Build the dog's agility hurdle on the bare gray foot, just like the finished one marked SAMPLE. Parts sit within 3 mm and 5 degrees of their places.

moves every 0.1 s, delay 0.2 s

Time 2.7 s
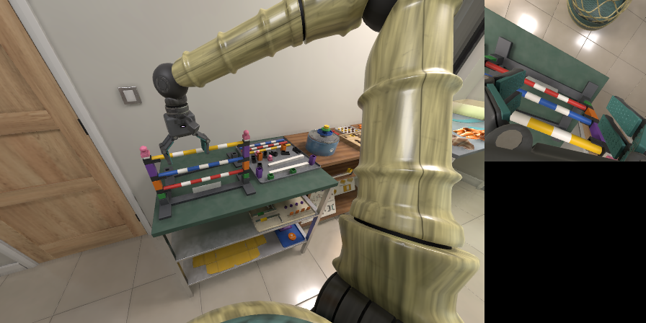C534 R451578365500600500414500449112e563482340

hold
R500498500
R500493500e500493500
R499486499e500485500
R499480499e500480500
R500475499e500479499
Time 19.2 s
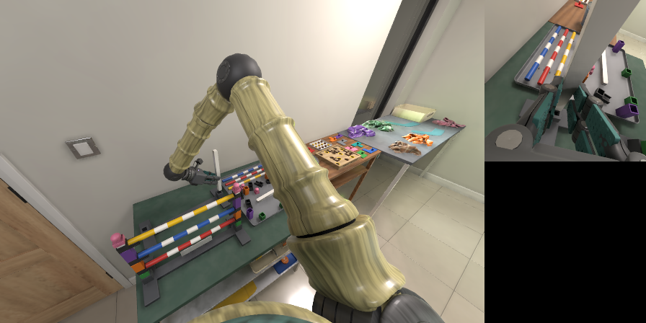C534 R460648413563561548561500420019e497519362

R500508499500500501500
R500506500
R500505500
R500504499
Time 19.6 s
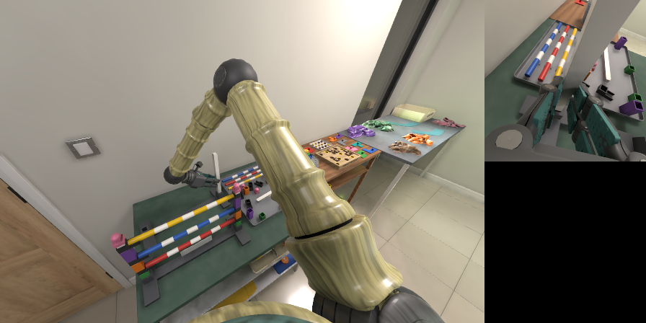C534 R459652413563561548560500420019e494521362

R500503499
hold
hold
R500499500
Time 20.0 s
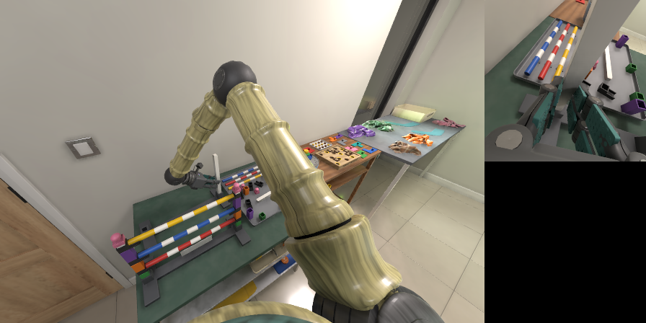C534 R459654413563562548561500420019e494523363

R500500500
R500505500
R500511500e498510504
R500513500
R500513500
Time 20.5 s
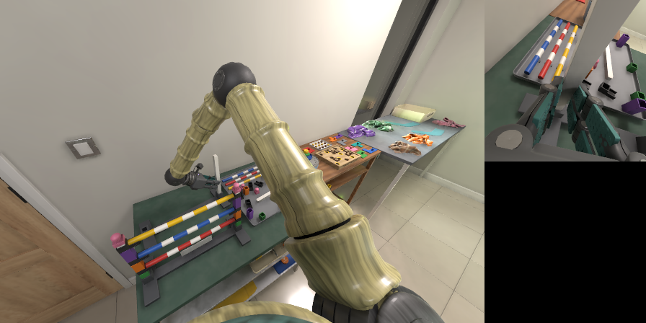C534 R459655413563562548561500420019e494523363

R500511500
R500508500
R500504500
hold
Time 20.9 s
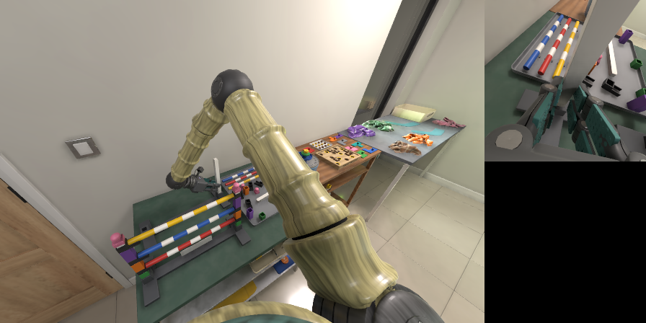C534 R459660413563562548560500420019e492527365

hold
R500500500
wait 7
R500500500500500500513
hold
hold
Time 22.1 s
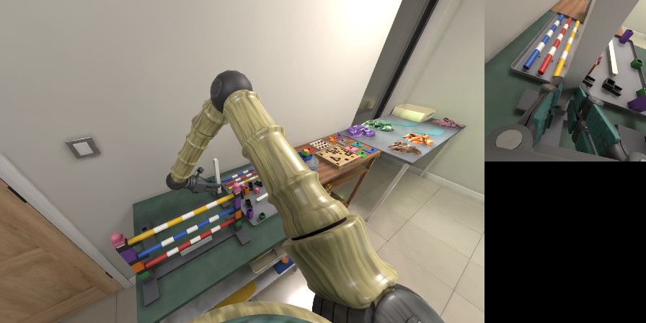C534 R459661413563561548560500420019e492528365

hold
R498498498
R493494495
R489489489500501500500
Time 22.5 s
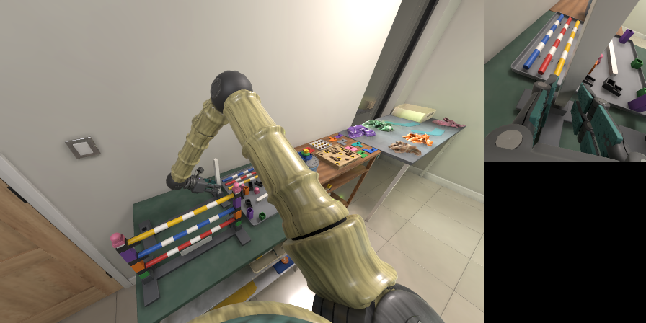C534 R459661413563561548560500420032e492528365

R490486477499505501500
R495486468498509503510e504489496
R508491466497513504500e514491502
R522497468497516504500e521492506
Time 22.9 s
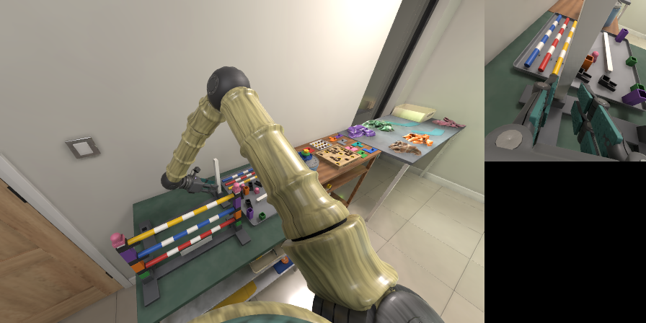C534 R456657407564562545558500419032e490525362

R531500472497518505500e528492508
R536500478498518505500e534492510
R541498484498518505500e540493511
R545498489498519505500e545492510
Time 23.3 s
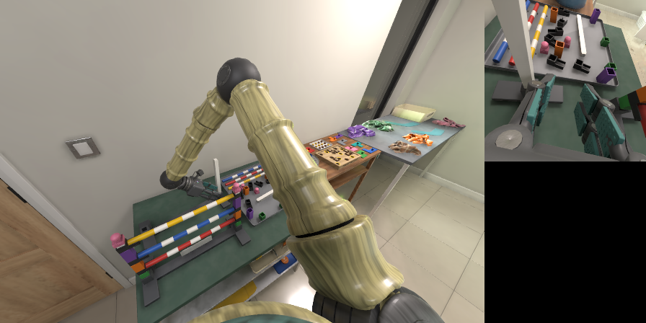C534 R463654393568568529539500408042e498520364

R548499493498519504500e547494509
R548498497499518503500e549495509
R548499499500518503500e548497508
R547500500500518502500e546498505
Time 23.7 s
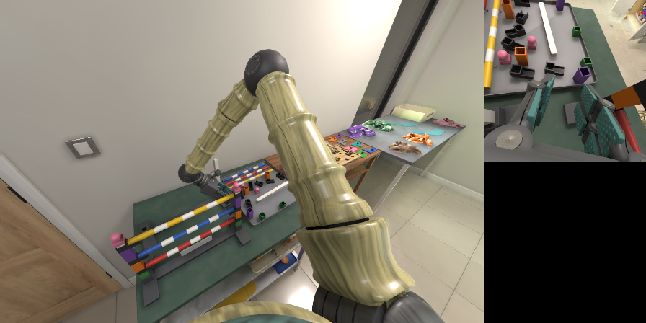C534 R482653388567573508513500401042e517516368

R546502501500518501500e544501504
R543503502500518501500e542504504
R541503503500518500500
R540504504499518499500
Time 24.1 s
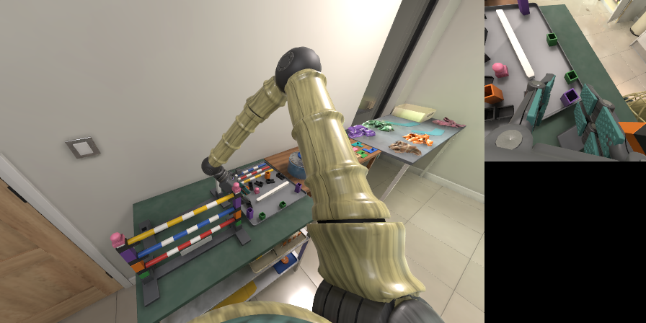C534 R503654389564576490485500401042e538516370

R538505506499518499500e535508502
R537505507500518499500e536509502
R536506507500518498500e532510502
R535506508499518498500
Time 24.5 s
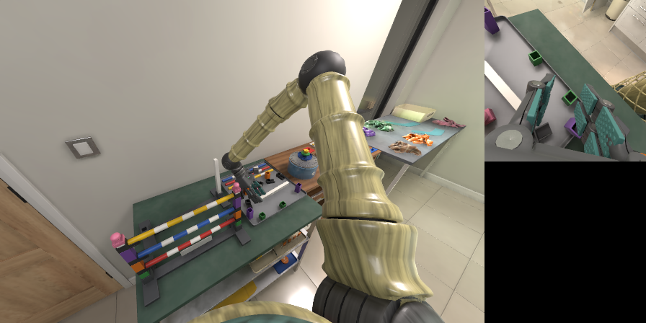C534 R521655391559576473459499409042e554518371

R534507508498518498500
R533508509499518498500
R533510509499518498500e527516501
R531510509498516498500e526518502
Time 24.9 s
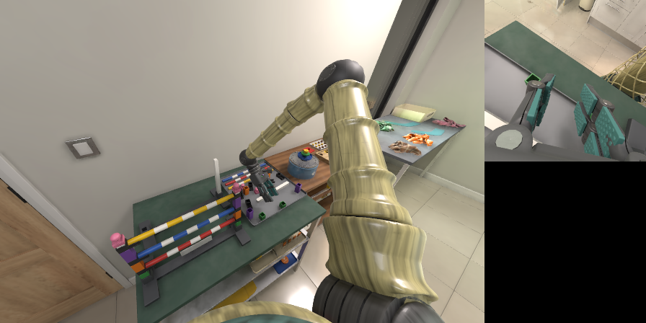C534 R535658394552574458438499422042e568523372

R528512509498515498500
R522514508499513499500
R514515505499508499500
R508512502500504499500
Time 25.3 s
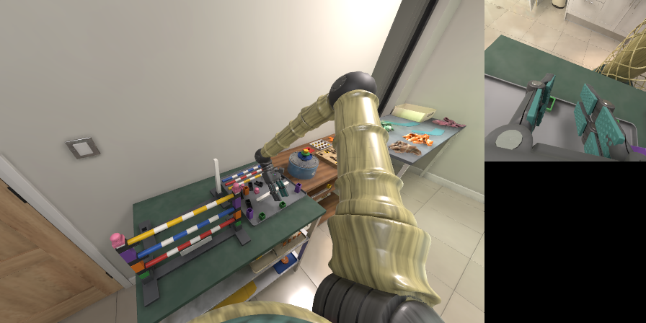C534 R550664399540571442418500443042e578530373

R503507500
hold
R499499500500500500500
hold
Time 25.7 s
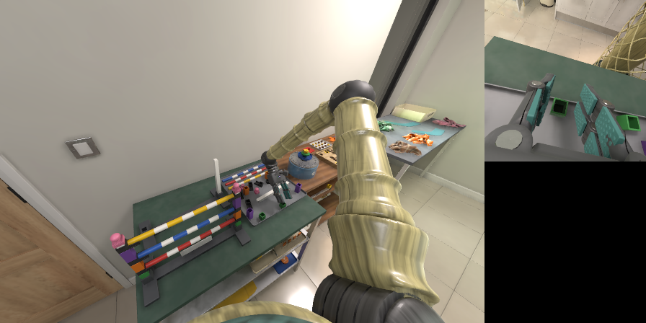C534 R555669400535570438413500450042e580535374

R500501500
R500505500
R499510500
R499515500e499511504
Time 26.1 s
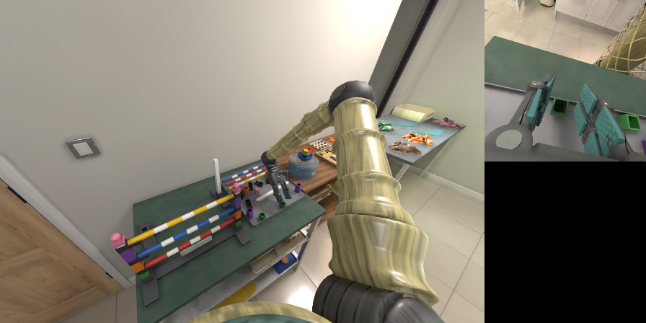C534 R555669400535570438413500451042e580535374

R499516500
R500513500
R499508499
R499503499
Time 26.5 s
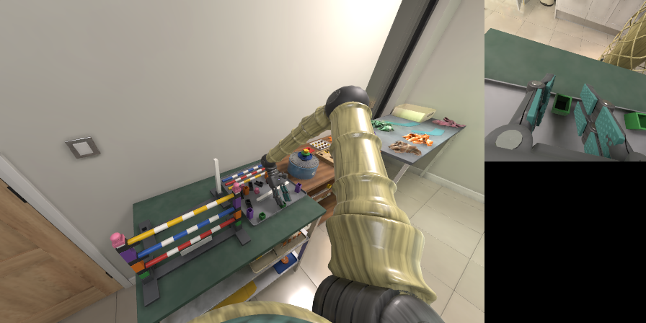C534 R555675401535570438413500450042e579539376

hold
R500500499501500500480
R500500499
hold
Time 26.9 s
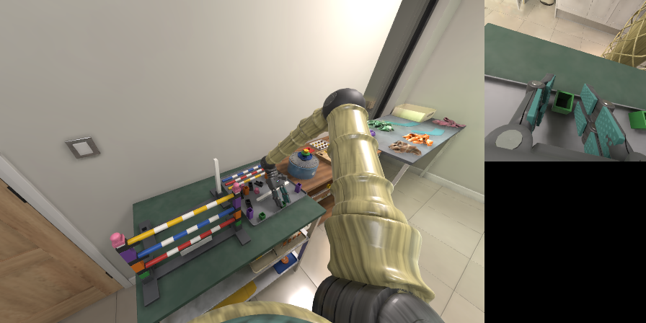C534 R555677401535570438413500450042e578541377

hold
hold
hold
hold
